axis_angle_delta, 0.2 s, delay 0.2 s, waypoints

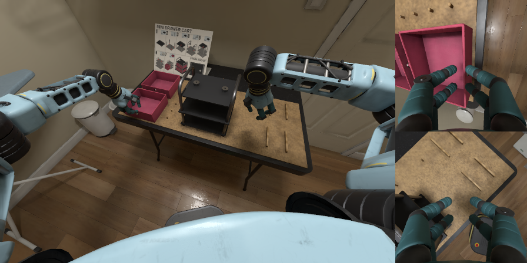R 437 -318 207, 11 -41 -91, -97 -26 0, 30, tips 18 -23 131, 19 23 131, -19 23 131, -19 -23 131. L 670 209 101, 30 -19 -94, -79 51 -35, 14, tips 19 15 131, 19 -15 131, -19 -15 131, -19 16 131. Base. Camera 125 -14 583, 56 -11 -82, -19 -98 0

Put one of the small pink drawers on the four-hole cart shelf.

right position: 0.0 0.0 0.0; gripper: 3.0; thumb: 0.0 0.0 0.0; index: 0.0 0.0 0.0; middle: 0.0 0.0 0.0; ring: 0.0 0.0 0.0
left position: 0.4 0.2 -0.3; rotation: -0.09 -0.12 0.99 2.2; gripper: 1.3; thumb: 0.0 0.0 0.0; index: 0.0 0.0 0.0; middle: 0.0 0.0 0.0; ring: 0.0 0.0 -0.1
base: 0.0 0.0 0.1
